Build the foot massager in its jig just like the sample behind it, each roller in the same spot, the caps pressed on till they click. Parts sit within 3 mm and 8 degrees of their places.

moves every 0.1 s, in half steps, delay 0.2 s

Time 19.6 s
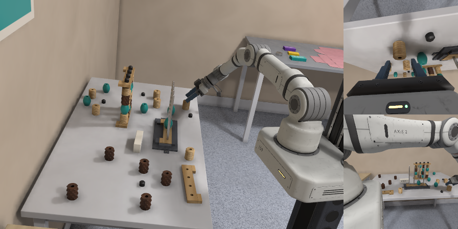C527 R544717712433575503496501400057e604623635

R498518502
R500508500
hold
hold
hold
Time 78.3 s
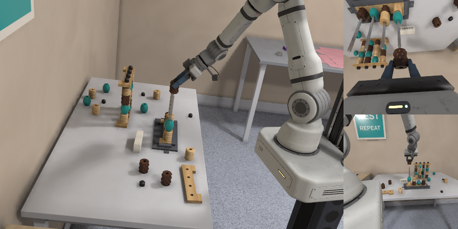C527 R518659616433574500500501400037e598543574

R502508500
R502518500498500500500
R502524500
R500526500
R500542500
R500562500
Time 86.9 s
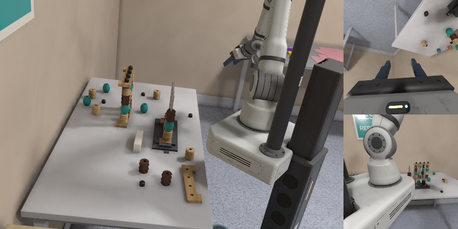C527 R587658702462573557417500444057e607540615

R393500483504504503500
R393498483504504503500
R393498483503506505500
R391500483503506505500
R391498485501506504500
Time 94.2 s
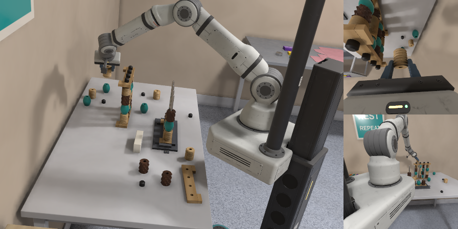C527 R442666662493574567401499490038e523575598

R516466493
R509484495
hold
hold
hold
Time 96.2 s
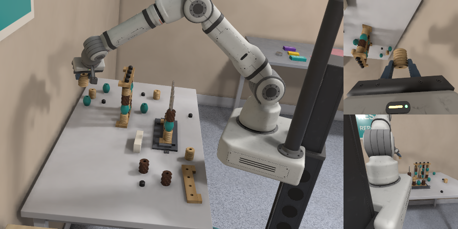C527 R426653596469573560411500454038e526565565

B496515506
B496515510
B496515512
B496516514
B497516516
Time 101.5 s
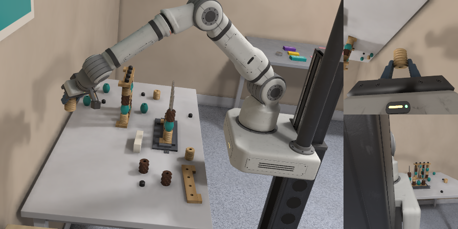C527 R426653542452574548429500430038e530565543

R547496555500508500500
R561496570500512498500
R569496579500514498500
R575496584500514498500
R576496587498512500500
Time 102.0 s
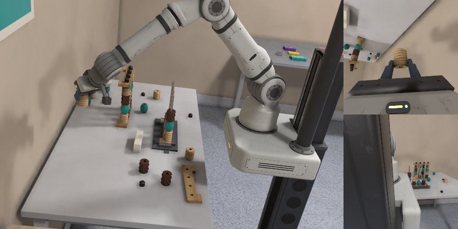C527 R437653555456574551424500435038e535559547

R576496587500512500500
R576496587500514500500
R576496585500514498500
R576496585500514498500
R576496585500514498500
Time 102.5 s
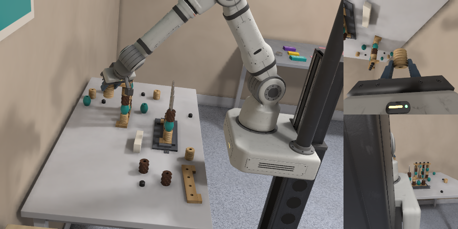C527 R457652577462574555417500444038e546548558

R576496585500514500500
R577496583500514500500
R577498583500514500500
R577498583500512500500
R576496585500512500500
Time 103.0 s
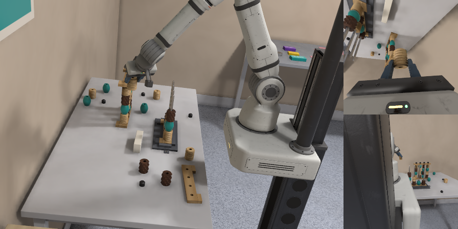C527 R477651599469575559411500454038e557540567

R579496583500514498500
R579498583500514498500
R577498583502514500500
R577496583502514500500
R579496581500514500500
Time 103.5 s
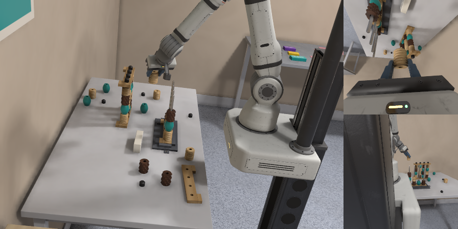C527 R497651621476575562407500464038e569536574

R579496581500514500500
R579496581502512500500
R578496579502512500500
R576498574500514500500
R567496567500512500500
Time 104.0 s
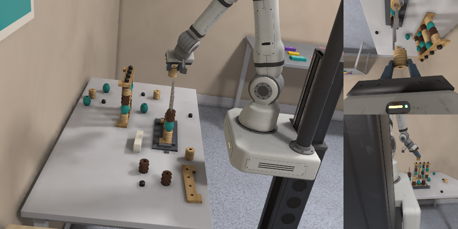C527 R518650643483574565403500475038e579533580

R555498556502510498500
R541498542502508498500
R528498527
R514498513500502500500
hold
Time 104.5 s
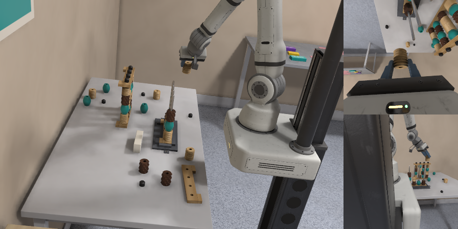C527 R532650657489574566401500484038e584532584

hold
hold
B499500500
B492500500
B481500500
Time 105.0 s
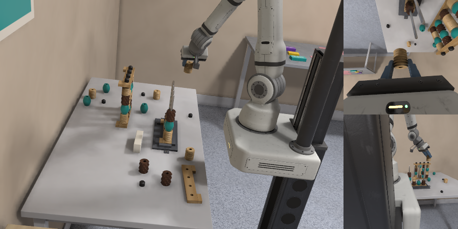C527 R534650659490574566401500485038e584532584

R506498501 B470500501
B463499502
B463499503
B469499503
B480499503
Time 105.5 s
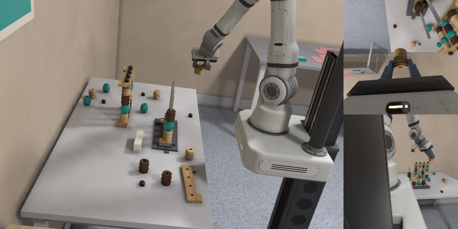C527 R546650659490574566401500485038e596532584

hold
B498499507
B499499514
B499499521
R502498498 B500500529
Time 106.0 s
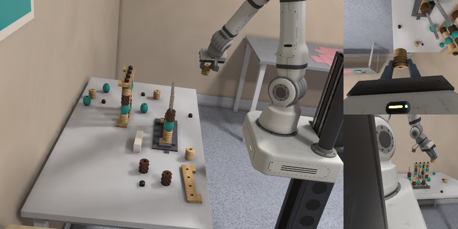C527 R554650658490574566401500485038e605532583

B500500537
B499500546
B498500554
R500500500 B498500562
B498500570
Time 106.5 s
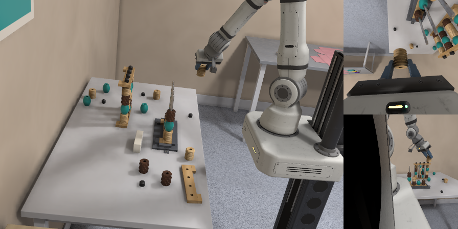C527 R548650652484574565403500477038e604532581

B498500577
B498501582
B497501589
B496501596
R502500500 B497501602
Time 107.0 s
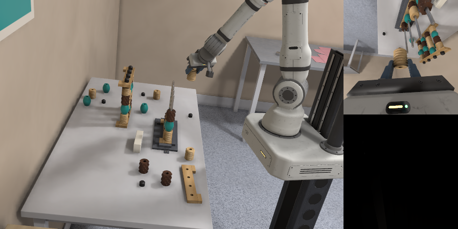C527 R535650634473574561409500460038e603532576

R500500500500498500500 B498503605
R497500493 B497501609
B495500615
B498504616
B498505617
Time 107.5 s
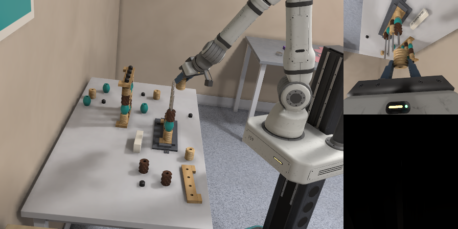C527 R524650608459574553421500438038e604532568

B494500614
B494502616
B496507610
B495505614
B494502618
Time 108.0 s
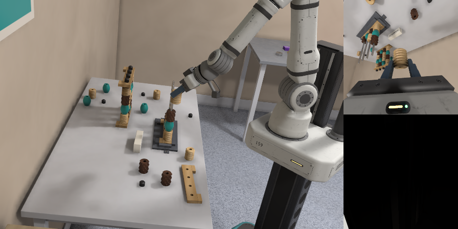C527 R519650568443575534448499415038e608532558

B497508614
B498509609
B494503602
B495506605
B498511595
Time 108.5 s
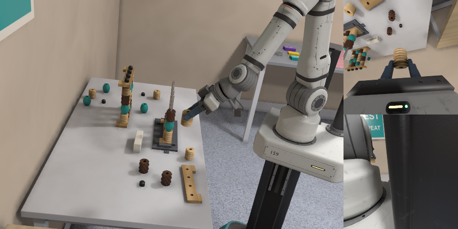C527 R529650527434574515479501402038e615532549

B494507591
B493505593
B496511586
B495511584
R507498495 B493507578
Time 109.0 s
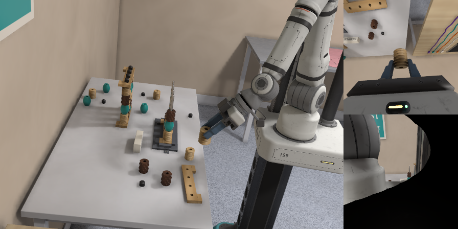C527 R543650500434575494508499400038e622532543

B494510576
B496513569
R512500492 B496511566
B496510564
B499513555
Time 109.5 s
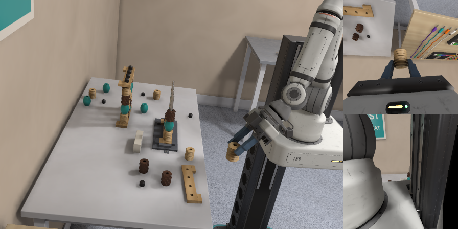C527 R561650483435574483526500403038e630532541

B499513549
B499511543
R491500505 B499512535
B500513526
R504498499500502500500 B501513520
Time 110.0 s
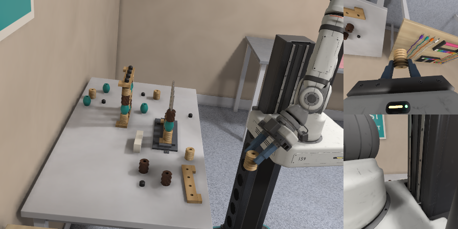C527 R574650474439574473540500408038e634532541

R498500502
R496500501
hold
hold
hold
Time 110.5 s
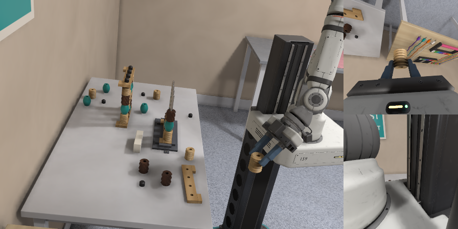C527 R577650472439574472542500409038e635532541

hold
B500500500
B499500499
B497500498
B494500496
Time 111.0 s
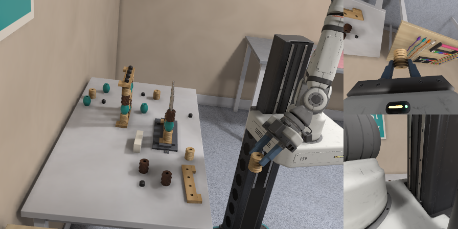C527 R577650473439574472542500409038e635532542

B488500494
B482500490
B477500489
B472499488
B467499487
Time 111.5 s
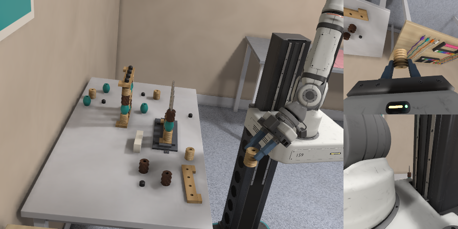C527 R574650479439574472541500409038e633532547

B463499486
B459499484
B456499481
B452499478
B449500477
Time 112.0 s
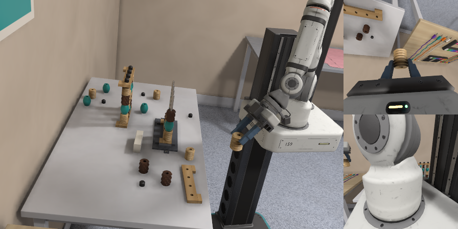C527 R565650502438574475537500407038e628532565

R500500502 B447500474
B445500473
B443500470
B442501469
B441501467
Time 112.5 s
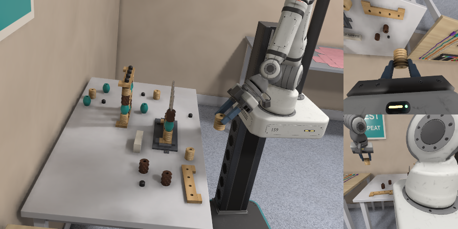C527 R555650533437574479532500405038e621532592

B440502467
B440502467
R500498502 B441502468
B442503469
B443503469
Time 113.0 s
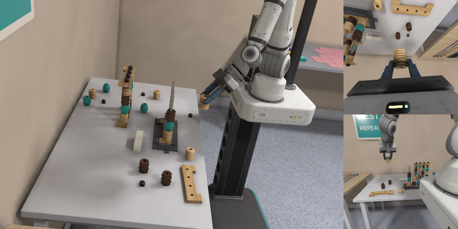C527 R544650570435574483525500403038e615532624

B445504472
B447504474
B449504476
B452504480
B455504483
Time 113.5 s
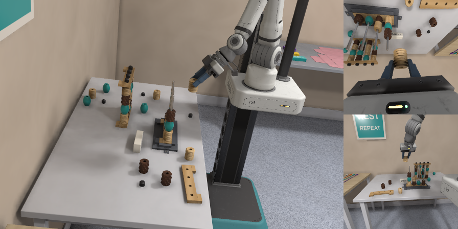C527 R536650603434574488517500401038e611532654

R500500498 B459504487
B462504491
B466503495
B471503498
R500500498 B476503499
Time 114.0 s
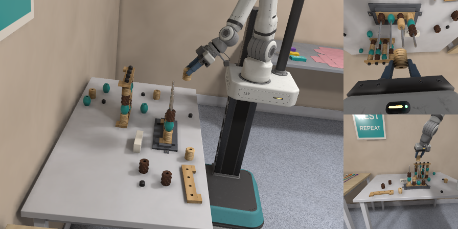C527 R531650636433574494509500400038e609532679

B480503499
B484503499
B489504499
B494504499
hold
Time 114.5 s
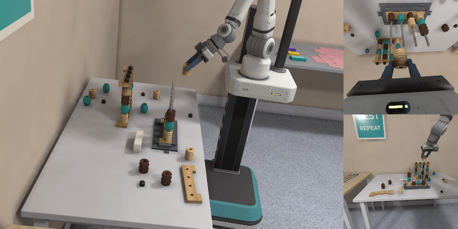C527 R531650648433574495508500400038e609532691

hold
hold
hold
R489504506500502500500 B500500500
R477510514500504500500
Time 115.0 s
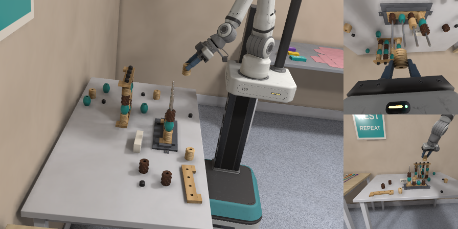C527 R531650648433574495508500400038e610532693

R461518524500506500500
R452524530500508500500
R452526528500508500500
R462526522500508502500
R479524515
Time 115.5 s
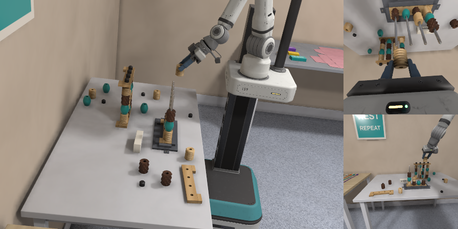C527 R522654654433574498503500400038e604534690

R493520505
R498512502
R500504500
hold
hold
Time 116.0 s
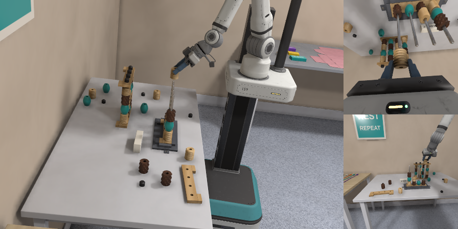C527 R518659656433574500500500400038e597537687

hold
R498508500500500498500
R498518500
R498524500
R500528500
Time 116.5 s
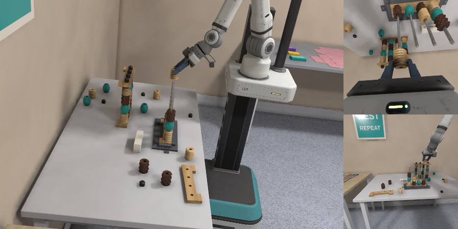C527 R518660656433574500500500400038e596537686

R502544500
R500562500
R500586500
R500602500
R500608500
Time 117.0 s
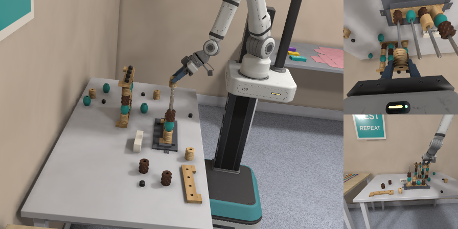C527 R518672656433574500500500400038e588542680

R500606500
R502592500
R502576500
R502554500
R500536500
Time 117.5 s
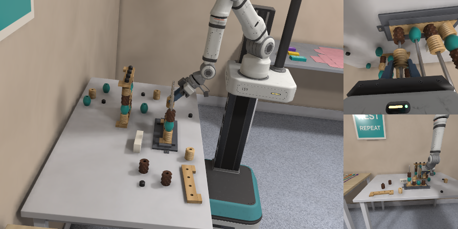C527 R518699656433574500500500400038e568561664

R500518500
hold
hold
hold
hold
R500498500500500500519
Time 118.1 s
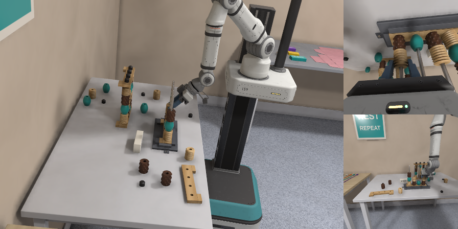C527 R518706656433574499500500400038e562569660

hold
hold
hold
R502500500
R516492501
R533484500
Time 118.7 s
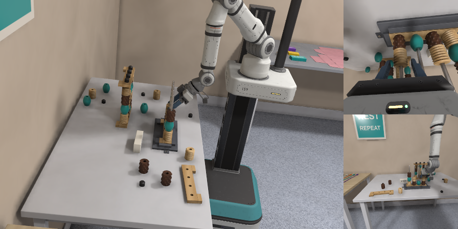C527 R518705656433574500500500400057e562569660

R550476493
R558474480
R547480451500498502500
R528490424
R511500400
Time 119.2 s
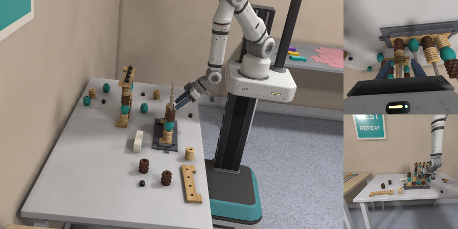C527 R528701654433574499500499400057e570564657

R507506392500498500500
R505508389
R505508389498498500500
R506506387498496500500
R505506389
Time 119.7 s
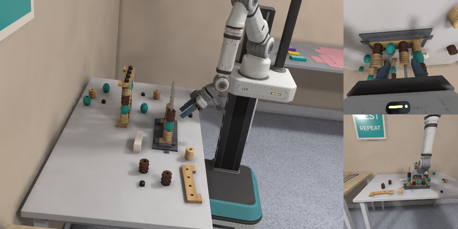C527 R532701629432574499502500400057e582566645

R501508389
R495508389500498500500
R489508388500496500500
R485508390
R481508391
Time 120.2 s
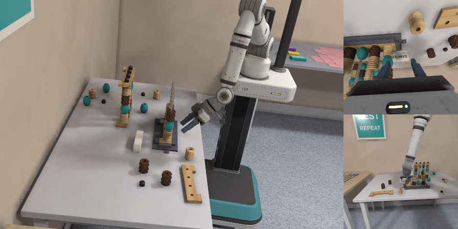C527 R532703600432574497504499400057e588574634

R476508392500496500500
R474508392
R474508392500496500500
R476508394500496500500
R475506398500496500500
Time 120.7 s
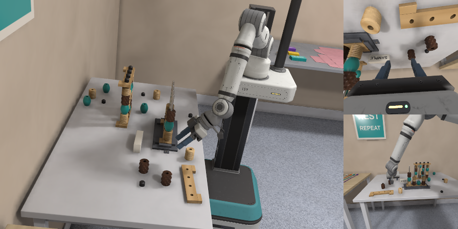C527 R527705571433574496506500400057e589588625

R479504413
R484504432498496500500
R488502451
R491500468
R497500485
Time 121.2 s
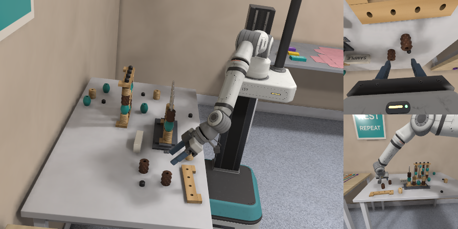C527 R521707547433574495508500400057e588607618

R499500496
R500498500
hold
R500502500
R498512500
R496526501
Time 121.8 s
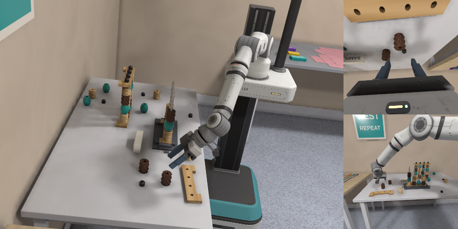C527 R520707542433574494509500400057e588611617

R494542501
R492554501
R492554501
R494550501
R496536499500500502500
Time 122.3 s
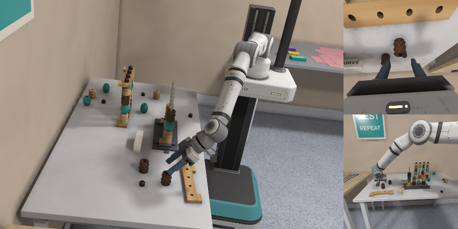C527 R519715542433574494509500400057e587618617

R496526499
R498512500
hold
hold
hold
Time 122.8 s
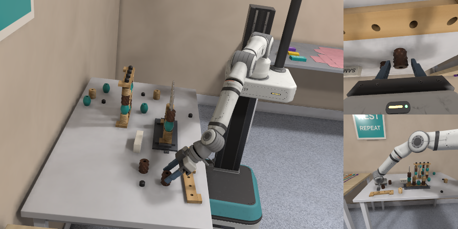C527 R518724542433574494509500400057e587627616

R500500500500500500460
R500500500500500500460
R500500500500500500460
R500498500500500500460
R500498502500500500462
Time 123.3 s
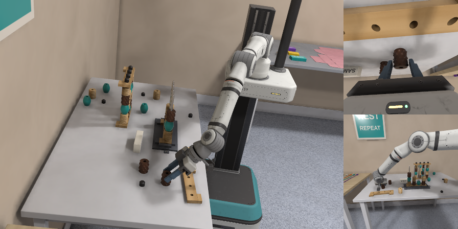C527 R518724542433574494509500400041e587627616

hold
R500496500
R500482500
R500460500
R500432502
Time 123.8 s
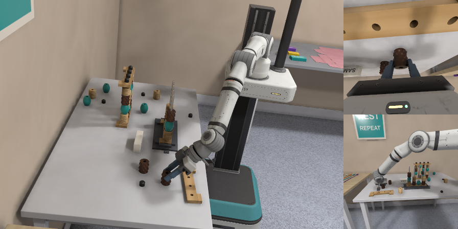C527 R518724542433574494509500400037e587627616

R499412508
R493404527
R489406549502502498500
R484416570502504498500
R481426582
